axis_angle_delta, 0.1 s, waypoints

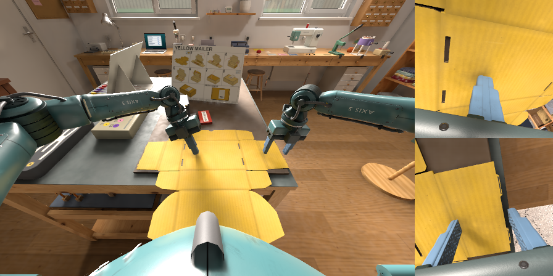R 465 -254 30, 0 6 -100, 1 -100 -6, 66. L 464 45 31, -27 -38 -89, 6 -93 38, 0. Base. Head 0 42. Camera 113 0 409, 74 0 -67, 0 -100 0

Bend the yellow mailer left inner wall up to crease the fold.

right position: 0.1 0.0 -0.9; rotation: 0.22 -0.97 0.10 0.2; gripper: 6.6
left position: -0.1 0.0 -1.5; rotation: -0.18 -0.34 0.92 0.5
base: 0.0 0.0 0.0
head: 0.0 -0.2
